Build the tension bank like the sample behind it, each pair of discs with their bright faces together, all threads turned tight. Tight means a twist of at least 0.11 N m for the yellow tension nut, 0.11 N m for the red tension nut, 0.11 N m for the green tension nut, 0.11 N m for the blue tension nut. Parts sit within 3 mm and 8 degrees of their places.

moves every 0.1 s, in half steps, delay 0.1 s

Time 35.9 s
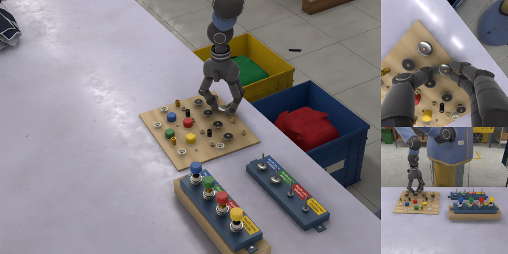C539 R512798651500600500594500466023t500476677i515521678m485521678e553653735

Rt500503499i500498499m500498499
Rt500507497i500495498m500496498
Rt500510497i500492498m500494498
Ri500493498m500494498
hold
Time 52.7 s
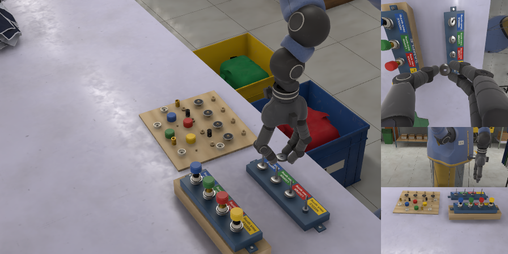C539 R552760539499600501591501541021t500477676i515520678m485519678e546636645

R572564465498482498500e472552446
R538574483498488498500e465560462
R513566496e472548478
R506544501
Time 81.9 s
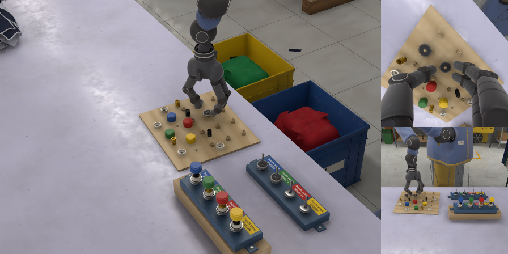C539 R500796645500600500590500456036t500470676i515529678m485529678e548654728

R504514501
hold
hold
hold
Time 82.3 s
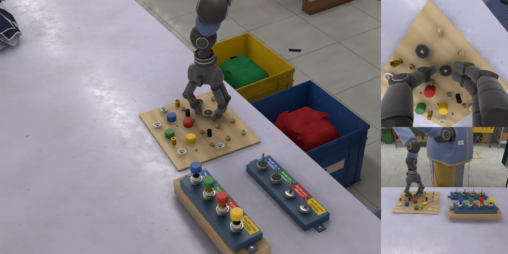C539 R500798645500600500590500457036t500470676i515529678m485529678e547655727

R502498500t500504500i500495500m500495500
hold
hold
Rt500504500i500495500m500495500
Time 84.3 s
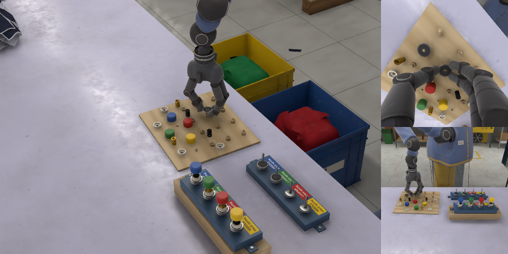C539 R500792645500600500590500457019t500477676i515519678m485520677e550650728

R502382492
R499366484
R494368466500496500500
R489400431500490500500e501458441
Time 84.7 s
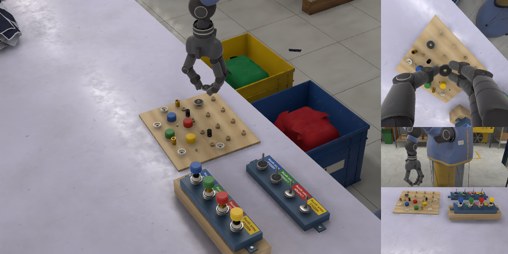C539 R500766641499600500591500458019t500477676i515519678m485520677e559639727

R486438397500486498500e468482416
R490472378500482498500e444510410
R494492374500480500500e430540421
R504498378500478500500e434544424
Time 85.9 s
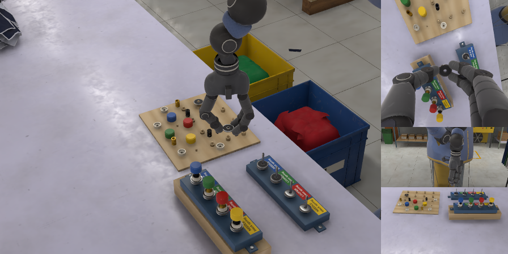C539 R522758565500600501599500516019t500477676i515519678m485520677e543637672

R616494421496464499500
R620500430498462500500
R622514440498462500500e493512442
R609534452498468500500e477532451
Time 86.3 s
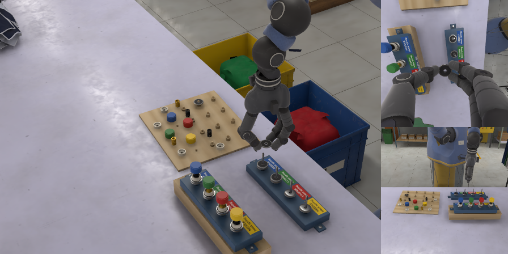C539 R544759552499600501592501538019t500477676i515519678m485520677e546633657

R571564473498476498500
R537576487498484498500
R517566497
R508546502
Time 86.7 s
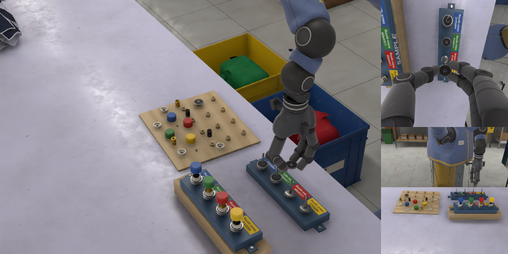C539 R554775548500600501587500550019t500477676i515519678m485520677e543639648

R504528503
R504518503
R504512501
R502508502
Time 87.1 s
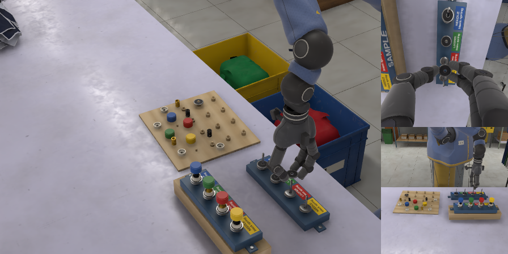C539 R554779548500600500587500550019t500477676i515519678m485520677e541642647

R502506502
R502504502
R504504501
hold
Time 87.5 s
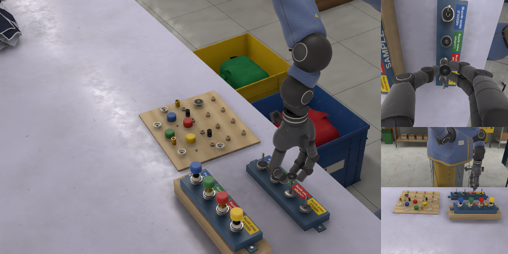C539 R554781548500600500587500549019t500477676i515519678m485520677e541643646

hold
hold
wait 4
R502502502
R502506502
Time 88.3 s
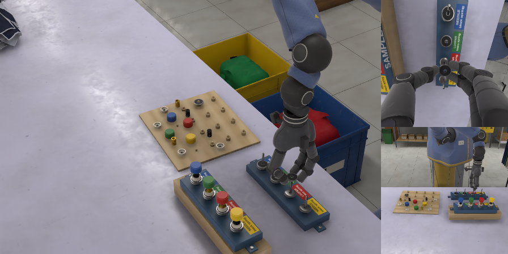C539 R554781548500600500587500549019t500477676i515519678m485520677e540643646

R502506502
R504504501
R504504501
R504506501
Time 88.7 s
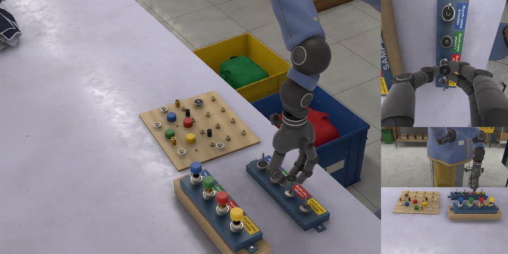C539 R554783548500600500587500549019t500477676i515519678m485520677e540644646

R502514500
R504522503
R504530503
R502532500
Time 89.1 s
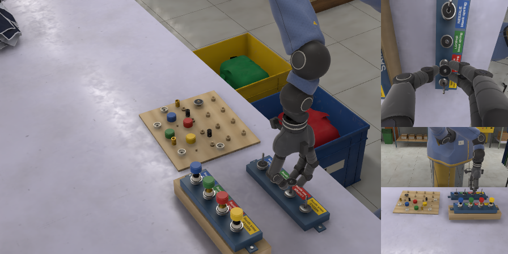C539 R554787548500600500587500549019t500477676i515519678m485520677e539646644

R502528500
R504520501t500506498i500496499m500495499
R504512503t500502500i500499500m500498500
R502504500t500499500i500501500m500501500
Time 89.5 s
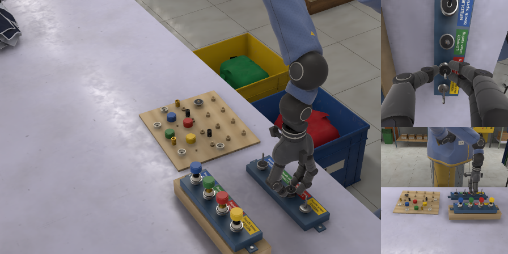C539 R554793548500600500587500549020t500477676i515519678m485520678e538648641

R502500500t500498500i500502500m500502500
Rt500497500i500503500m500503500
Rt500496500i500504500m500504500
Rt500495500i500507500m500506500
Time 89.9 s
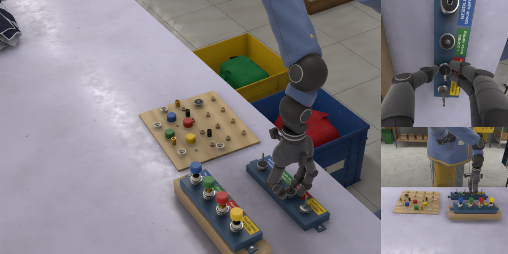C539 R554794548500600500587500549025t500474676i515521678m485523678e538648641

Rt500497500
Rt500498500i500505500
R504488503m500502500
R504462503
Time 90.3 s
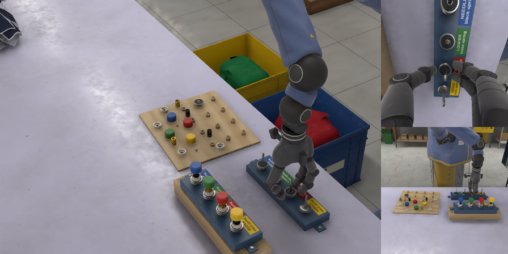C539 R554793548500600500587500549035t500470676i515528678m485528678e538648642

R502434500500502500500
R502414498500504500500
R500402502500506500500
R490388508500510500500e518466544
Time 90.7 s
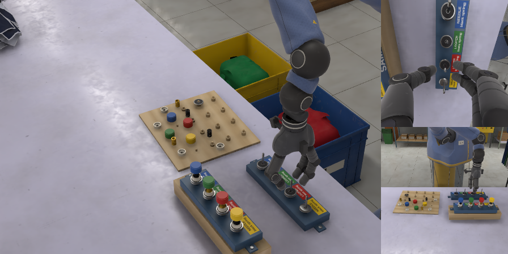C539 R554780548500600500588500548036t500470676i515528678m485528678e541641648

R470386519500516500500e514472554
R436410534502524500500e504488560
R406444551502532500500e492506562
R390474564502534500500
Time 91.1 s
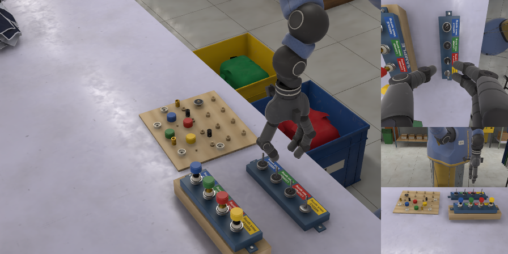C539 R544760553500600499594500535036t500470676i515528678m485529678e543638662

R386492573502534500500
R390500580502534500500
R397500590502534502500
R405500597502534502500e492520570
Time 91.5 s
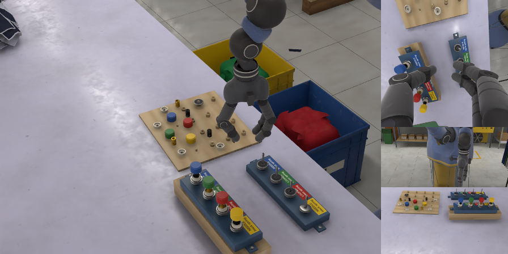C539 R518758571501600499600499508036t500470676i515528678m485529678e538644678

R412500605502532502500e505506568
R421498613502530502500e506510575
R431500621504528503500e516500573
R442502627504526503500e529486571
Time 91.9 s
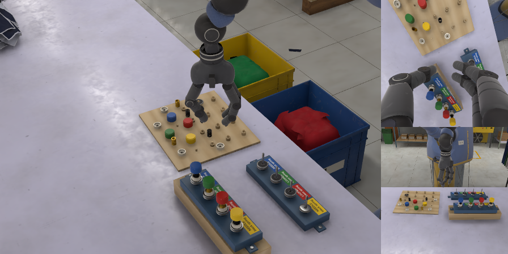C539 R502758591501600499599499489036t500470676i515528678m485529678e540645695

R456500630502524502500e544470568
R469498635502524500500e552464567
R479496637502522500500e547478572
R490496633502520502500
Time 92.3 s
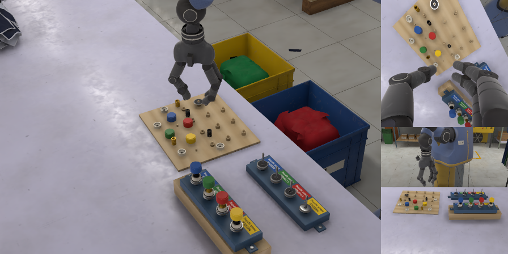C539 R493758618501600499596499472036t500470676i515528678m485529678e551639712

R497500630502518502500
R507506630504518501500
R512516627504518499500
R514554603502512500500
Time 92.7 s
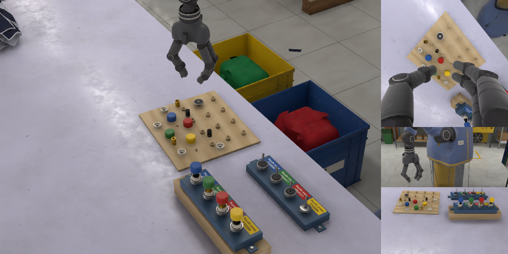C539 R492759646500600499591500459036t500470676i515528678m485529678e561640731

R512590574
R508606540
R505596517
R505572503502498500500
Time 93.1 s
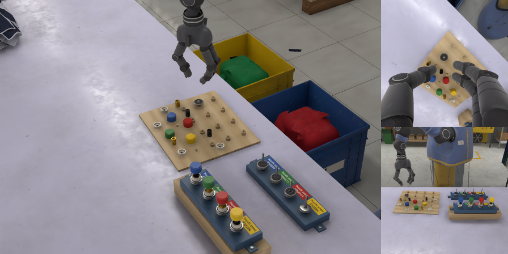C539 R493780660500600499590499455036t500470676i515528678m485529678e558649738

R506548499502496500500
R504530501
R502518500
R502508500
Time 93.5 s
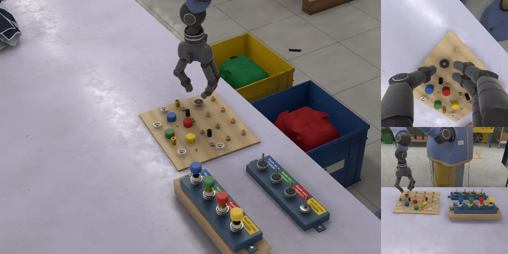C539 R494788660500600500590500457036t500470676i515528678m485529678e555653737

hold
hold
hold
R502512502
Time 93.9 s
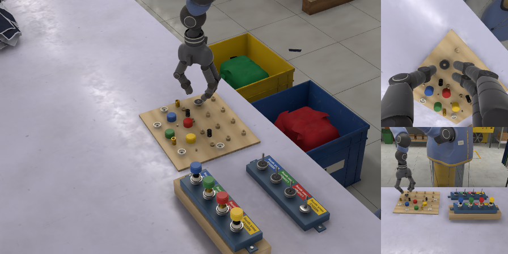C539 R494789660500600500590500457036t500470676i515528678m485529678e555653737

R501530504
R501536504
R502530502
R504522499
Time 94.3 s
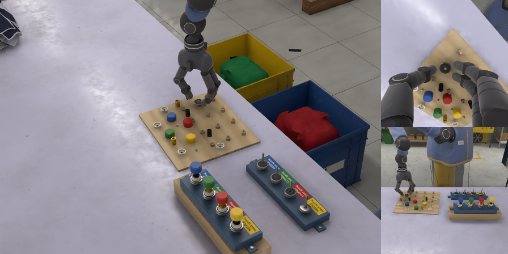C539 R493796660500600500590500457036t500470676i515528678m485529678e552656737

R504514499
hold
R502498502
Rt500503500i500496500m500496500
Rt500504500i500495500m500495500
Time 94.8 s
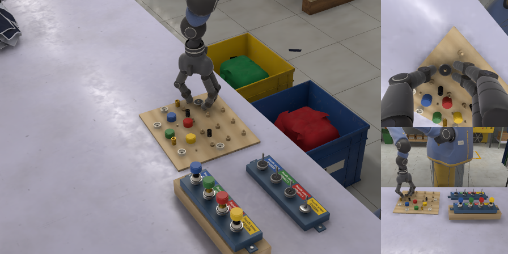C539 R493798660500600500590500457036t500470676i515528678m485528678e551657737

Ri500495500
Rt500504500i500495500m500495500
Rt500504500i500495500m500495500
Rt500504500i500495500m500495500
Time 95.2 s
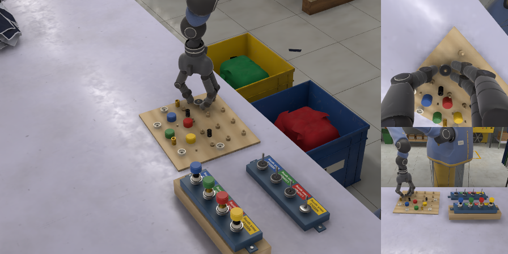C539 R493798660500600500590500457026t500475676i515523678m485523678e551657737

Rt500501500i500495500m500495500
Ri500499499m500499499
Rt500505498i500497498m500496498
Rt500509497i500494498m500494498
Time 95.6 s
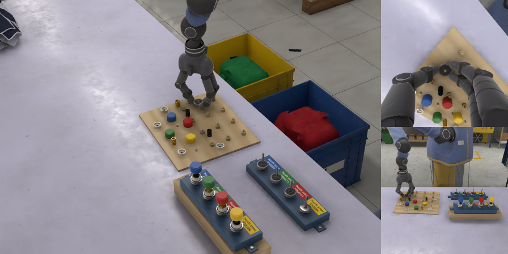C539 R493798660500600500590500457023t500475677i515520678m485521678e551657737

Rt500510497i500493498m500493498
hold
Ri500493498
hold
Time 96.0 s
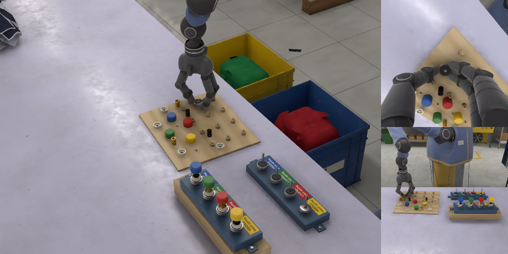C539 R493798660500600500590500457019t500478676i515519678m485520678e551657737

hold
R502492500
R502482500
R504464501
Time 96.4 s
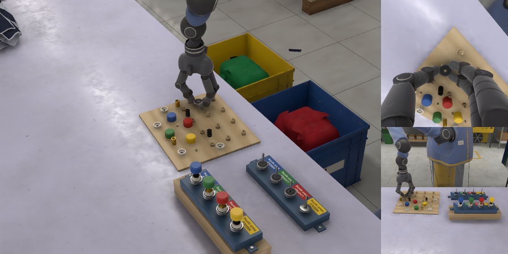C539 R493796660500600500590500457019t500478676i515519678m485520678e552657737

R504442501
R503410496500502500500
R500382492e534448494
R500368478e532444484
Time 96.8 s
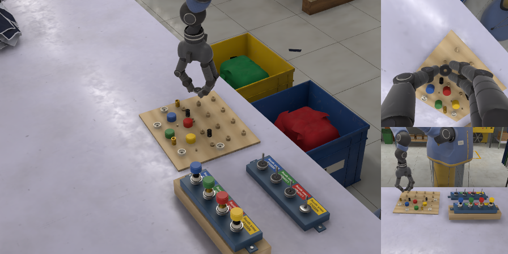C539 R493776659500600500590500456019t500478676i515519678m485520678e558648737

R500370459e520450471
R497402424500494500500e492468449
R495438393500486498500e464484426
R499472373500482498500e448498412
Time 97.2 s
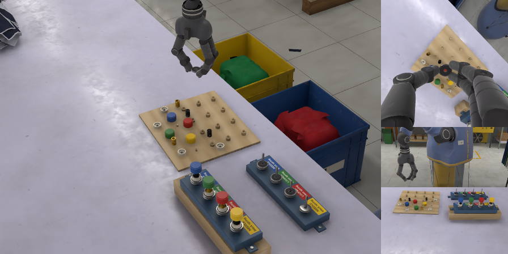C539 R493759644500600500592500460019t500478676i515519678m485520678e559639728

R504490368500480500500e446504410
R513498372498480500500e450506413
R518496377498480500500e450516421
R526494381498478500500e454516422
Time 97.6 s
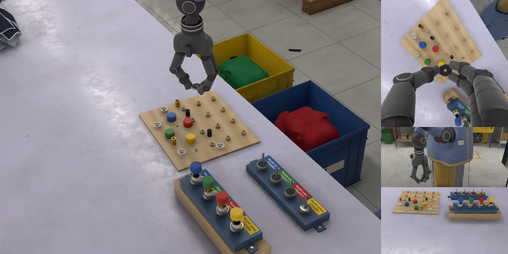C539 R495758614500600501597500476019t500478676i515519678m485520678e549639708

R534498378498476502500e462512415
R543496374498476502500e466510414
R551496374498476500500e475502409
R561494377496474499500e488492406
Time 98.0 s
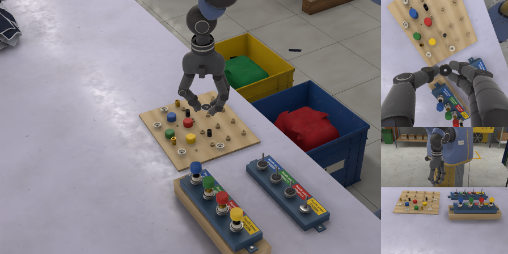C539 R503758590500600501600500491019t500478676i515519678m485520678e543639689

R572496382496472499500
R582494386496472499500
R588494393498472500500
R597496399498472500500e506490416
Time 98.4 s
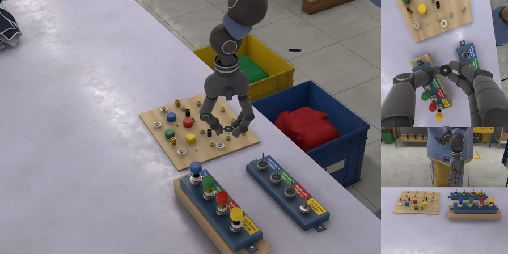C539 R519758566500600501599500512019t500478676i515519678m485520678e546634668

R605496404498472500500e494510427
R609494412496472499500e490518435
R612496418496470499500e488522435
R615502425498470500500e483532431
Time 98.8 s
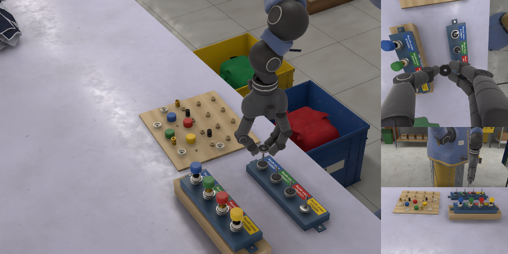C539 R544758545500600501594500535019t500478676i515519678m485520678e546634653

R616518431498472500500e486534426
R596544446498476498500e479546431
R564568466498482498500e466562444
R532576484498490500500e467560463
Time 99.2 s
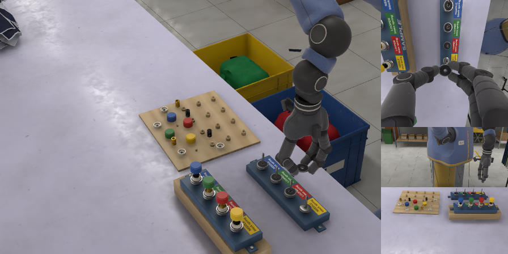C539 R561769534500600501587500549019t500478676i515519678m485520678e542643638

R511564496
R505542503
R504524503
R504516503
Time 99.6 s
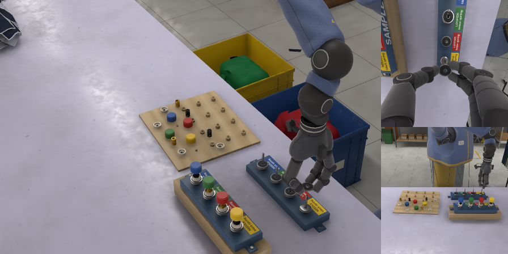C539 R562778534500600500587500549019t500478676i515519678m485520678e540648634

R502512500
R502508500
R502504500
R502502500
